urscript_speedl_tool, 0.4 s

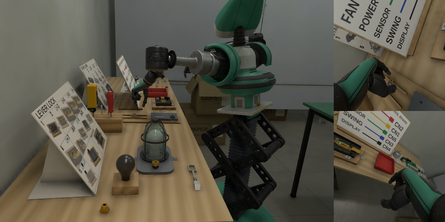R 184 330 1867, -1 100 1, -98 -1 20, 34, tips 15 13 125, 15 80 126, 6 44 74, -10 40 66, -21 39 59. L -138 418 1402, -2 98 -19, 87 -8 -48, 19, tips 15 -23 125, 15 -70 125, 6 -43 74, -10 -41 66, -22 -39 59. Base. Camera 488, 1 31 95, 100 -4 0

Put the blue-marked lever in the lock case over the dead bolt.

speedl(in_tool([0.000, 0.000, 0.000, 0.00, 0.00, 0.00]), a=5) # right
rq_move(164) # right
set_thumb([0.000, 0.000, 0.000]) # right
set_index([0.000, 0.000, 0.000]) # right
set_middle([0.000, 0.000, 0.000]) # right
set_ring([0.000, 0.000, 0.000]) # right
set_little([0.000, 0.000, 0.000]) # right
speedl(in_tool([-0.063, -0.004, 0.022, -0.04, -0.01, -0.70]), a=5) # left
rq_move(204) # left
set_thumb([0.000, 0.000, 0.000]) # left
set_index([0.000, 0.000, 0.000]) # left
set_middle([0.000, 0.000, 0.000]) # left
set_ring([0.000, 0.000, 0.000]) # left
set_little([0.000, 0.000, 0.000]) # left
set_base([0.000, 0.000, 0.000])
